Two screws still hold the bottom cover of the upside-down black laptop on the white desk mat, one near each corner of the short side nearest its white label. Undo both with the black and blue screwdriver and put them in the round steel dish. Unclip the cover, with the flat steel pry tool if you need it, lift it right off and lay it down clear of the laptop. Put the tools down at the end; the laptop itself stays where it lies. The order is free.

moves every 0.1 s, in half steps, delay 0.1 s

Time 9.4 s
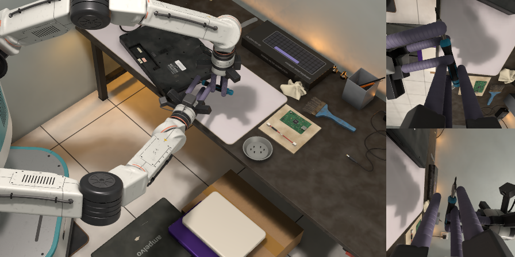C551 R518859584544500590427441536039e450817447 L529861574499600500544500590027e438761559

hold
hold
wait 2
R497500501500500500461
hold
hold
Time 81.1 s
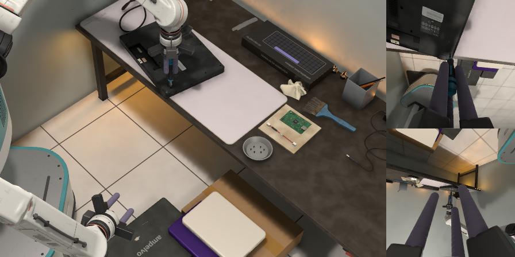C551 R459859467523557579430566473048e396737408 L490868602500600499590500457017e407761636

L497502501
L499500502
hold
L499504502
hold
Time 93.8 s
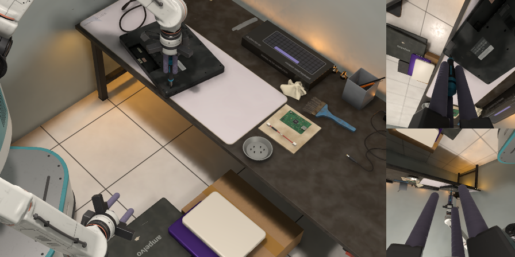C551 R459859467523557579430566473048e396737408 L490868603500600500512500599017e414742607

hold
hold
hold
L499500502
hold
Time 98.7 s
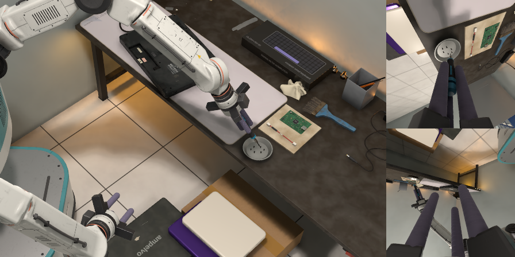C551 R459858467523557579430566473048e396737408 L551871544549587493563470572017e440763576

L497520498
L496512502
L493506503
L491502503
L489498502
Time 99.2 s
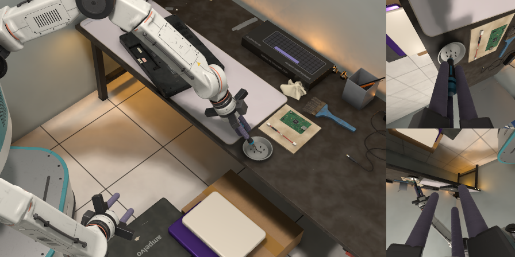C551 R459859467523557579430566473048e396737408 L550877544549587493563470572017e441765574

L492490502
L494478501
L497468501
L497466501
L499478502
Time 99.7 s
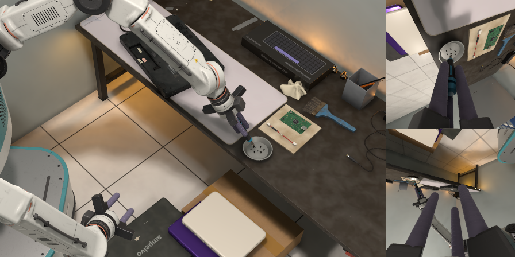C551 R459859467523557579430566473048e396737408 L548872544549587493563470572017e439760575

L499492502
hold
hold
L490494541514524504500
L482486584530550509500
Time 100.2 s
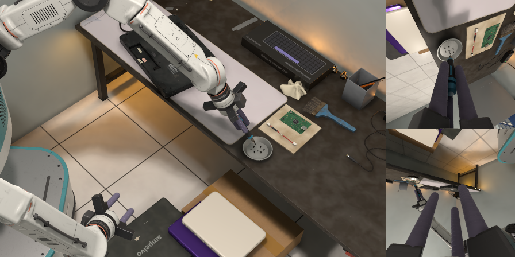C551 R459859467523557579430566473048e396737408 L548869547548588494568468566017e438760578

L480482606532562513500e495526618
L479482607531564515500
L480484609531566515500
L481482607529568514500
L480484606525568516500
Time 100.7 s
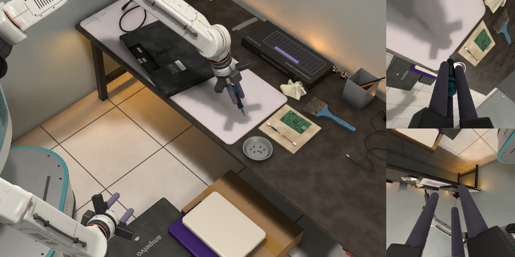C551 R459858467523557579430566473048e396737408 L543864573534594495594467510017e435765602

L480486606522568517500
L482486602519568515500
L480486601517568514500
L480486601516568515500
L480488601515568517500
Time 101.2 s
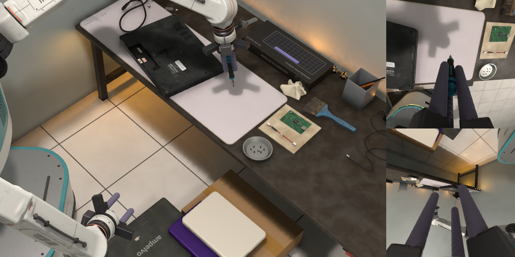C551 R459858467523557579430566473048e396737408 L538860602518598497582483445017e432774619

L481488600511570516500
L480490601509570515500
L483498589507560514500
L488516563505542510500
L491532540503524507500
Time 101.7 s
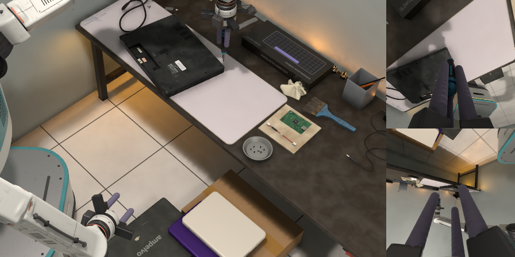C551 R459859467523557579430566473048e396737408 L534858627502600499537499407017e434783622

L495542518
L498538503500500500500
L498522499
hold
L499500502500498500500
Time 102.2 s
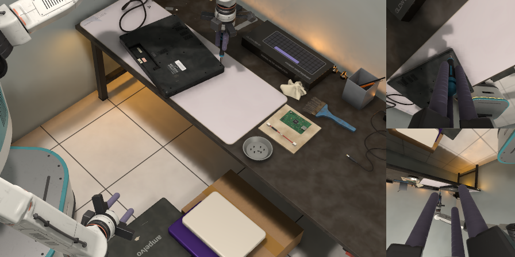C551 R459859467523557579430566473048e396737408 L533866631500600500531500405017e436789621

hold
hold
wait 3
L497502498
hold
hold
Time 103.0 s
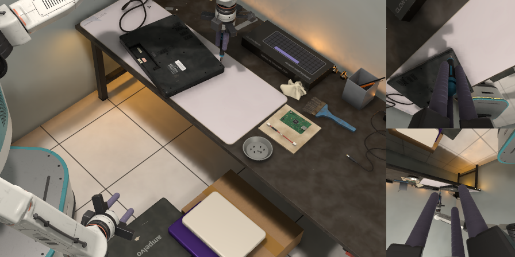C551 R459859467523557579430566473048e396737408 L533866630500600500532500405017e436789621

hold
L497502501500518500500e500512500
L496506500500532500500
L496514502500522500500
L496516502
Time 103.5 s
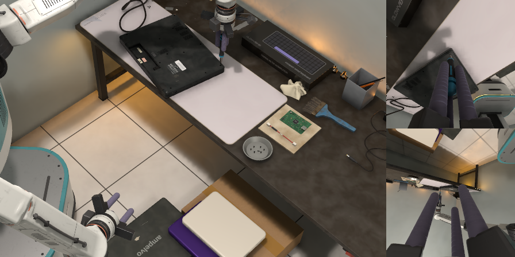C551 R459859467523557579430566473048e396737408 L533867630500600500518500402017e436790622

L497512501
L497508501
hold
hold
hold
L499504502500464500500
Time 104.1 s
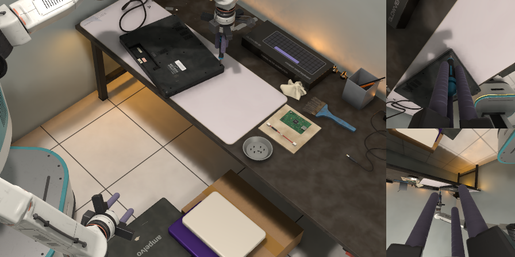C551 R459859467523557579430566473048e396737408 L533869630500600500517500402017e436791623

L499504502500430500500
L497504501500416500500
L498506499500414500500
L498506499500414500500
L497506501500412500500e504500491
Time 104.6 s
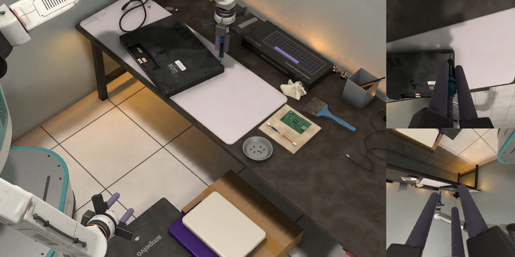C551 R459859467523557579430566473048e396737408 L533869631500600501580500440017e437788620

L497508501498412499500
L497508501498412499500
L497508501500412500500
L498510499500412500500
L497510501500412500500
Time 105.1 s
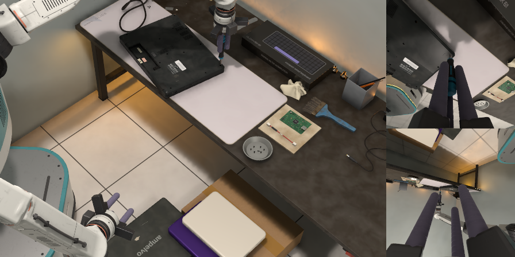C551 R459859467523557579430566473048e396737408 L533869631500600501598500519017e437785618

L497510501500412500500
L497512501500412500500
L497512501498412499500
L497512501498414499500e508502488
L497512501500414500500e508506488
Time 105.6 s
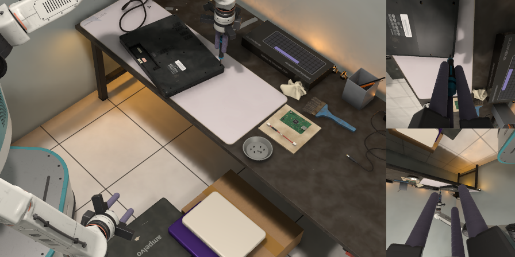C551 R459858467523557579430566473048e396737408 L533869631501600500559499581017e438783615

L497512501499412502500
L497512501498412499500
L497512498500412500500
L497512498500412500500
L497512501500412500500
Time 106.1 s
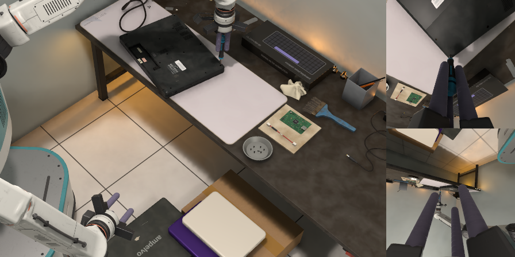C551 R459858467523557579430566473048e396737408 L533869631500600501480499598017e439781612

L497512501497414501500
L497512501497414501500
L497512498500412500500
L497512498500412500500
L496512500500414500500
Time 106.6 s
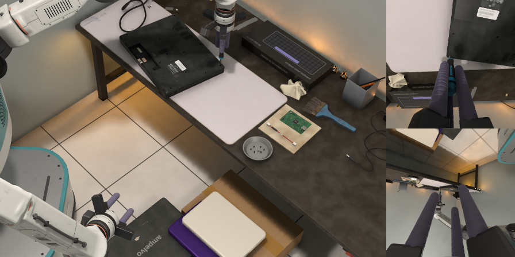C551 R459858467523557579430566473048e396737408 L533869631500600501414500551017e440780608

L497512501498412499500e508508491
L498512499498412499500e508508491
L498512499499414502500
L497510498500418500500e515506474
L496504500500446500500e510502478
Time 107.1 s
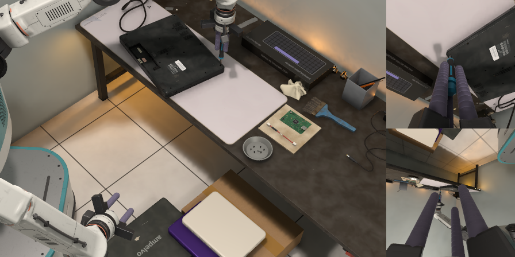C551 R459858467523557579430566473048e396737408 L533869631500600501404500472017e442779604

L497498501500484500500
L499496502500530500500
L498496499498568499500
L497500501500584500500
L499502502500586500500
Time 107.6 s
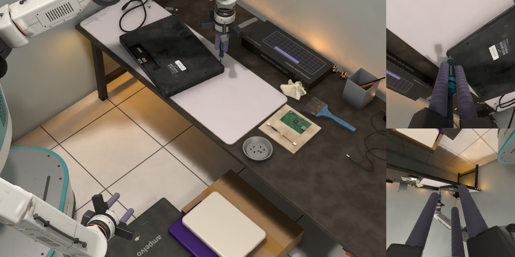C551 R459858467523557579430566473048e396737408 L533868630500600500401500489017e442778603

L500502500500586500500
L497500501500588500500
L497500501500588500500
L499500502500586500500
L499502502500586500500
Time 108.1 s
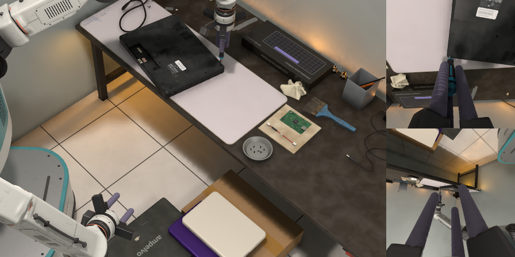C551 R459858467523557579430566473048e396737408 L533868630500600500425500566017e440779607

L497502501500588500500
L497502501500588500500
L497502501500586500500
L497502501500586500500
L497502501500588500500
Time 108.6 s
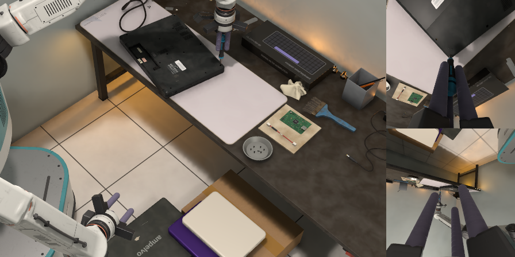C551 R459859467523557579430566473048e396737408 L533868631500600500498500600017e439780610

L499502502500588500500
L499500502500586500500
L497500501500586500500
L498502499500588500500
L498502499500588500500e500520512
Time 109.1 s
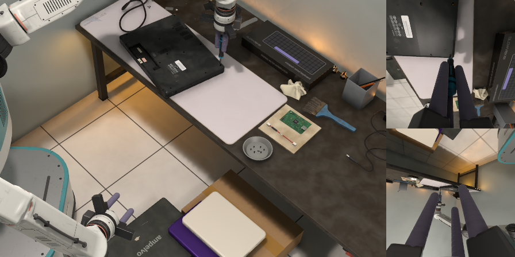C551 R459858467523557579430566473048e396737408 L533868631500600500578500562017e438782614

L497502501500586500500
L496502502500586500500
L498500499500588500500
L498500499500588500500
L499502502500586500500
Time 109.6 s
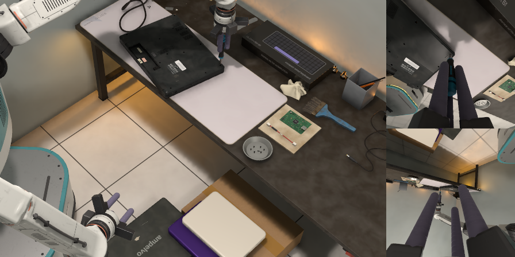C551 R459859467523557579430566473048e396737408 L533868630500600501599500484017e437785618

L499502502500586500500
L497502501500588500500
L497502501500588500500
L497502501500586500500
L497500501500586500500
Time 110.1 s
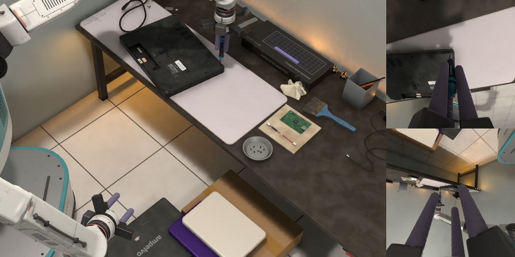C551 R459859467523557579430566473048e396737408 L533868631500600501562501421017e436787620

L497500501499584502500e501524506
L499502502499554502500
hold
L498504499
L497504501
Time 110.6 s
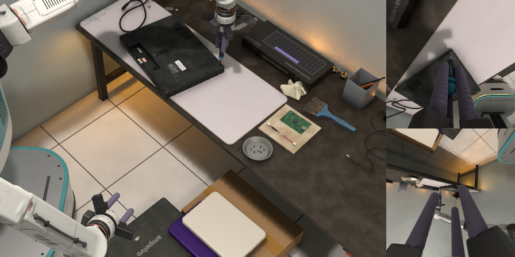C551 R459859467523557579430566473048e396737408 L533868630500600500518500402017e436790622

L497504501
hold
L497502501498502499500
hold
L497502501500500500500
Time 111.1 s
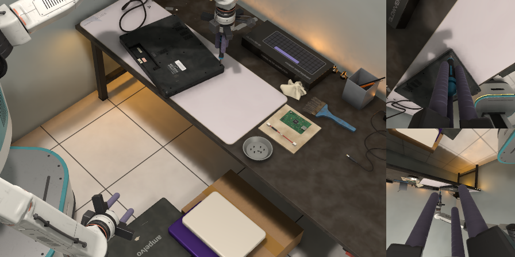C551 R459859467523557579430566473048e396737408 L533868631500600500517500401017e436790622

hold
L498502499500496500500
L497502501498466499500
L497504501498432499500
L498504499500416500500e508502488
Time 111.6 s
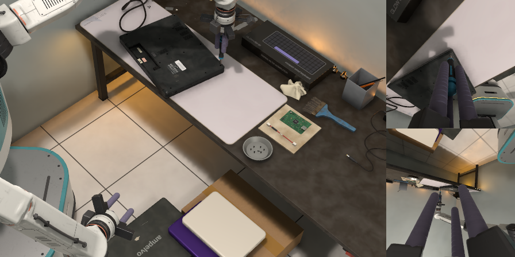C551 R459859467523557579430566473048e396737408 L533868631500600500535500406017e436789622

L498504499500414500500
L499504502500412500500
L497506501498412499500
L497506501500414500500
L497506501500414500500
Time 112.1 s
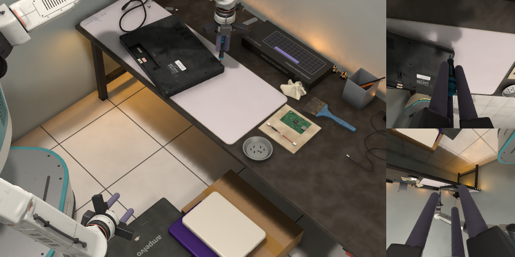C551 R459859467523557579430566473048e396737408 L533868631501600500593500462017e436787620

L497506501500412500500
L497506501500412500500
L497506501500414500500
L497506501499414502500e506508487
L497506501498412499500
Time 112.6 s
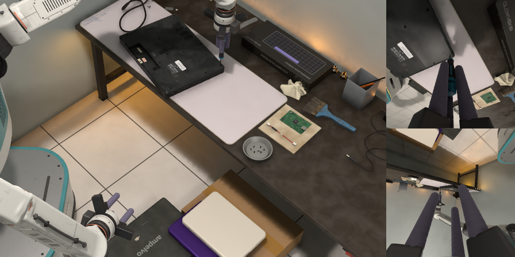C551 R459859467523557579430566473048e396737408 L533868631500600501587499550017e438784616

L497506501498412499500
L497506501500414500500
L498506499499414502500
L497506501500412500500
L497506501500412500500
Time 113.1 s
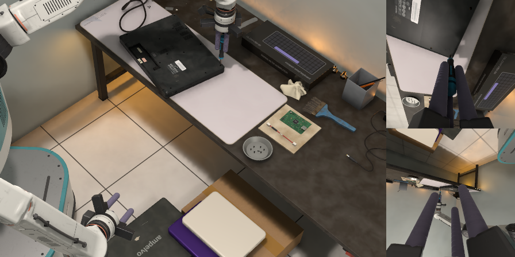C551 R459859467523557579430566473048e396737408 L533868631500600501521499598017e439782613

L497506501500414500500
L497506501500414500500
L496506500500412500500
L497506501498412499500
L498506499498414499500
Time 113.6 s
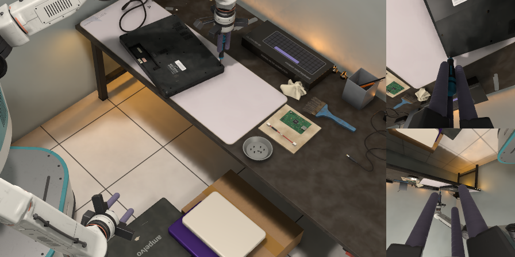C551 R459859467523557579430566473048e396737408 L533868631500600501449500586017e440780609

L498506499500414500500
L498506499500412500500
L497506501498412499500
L497506501498412499500e507508493
L498506499500414500500
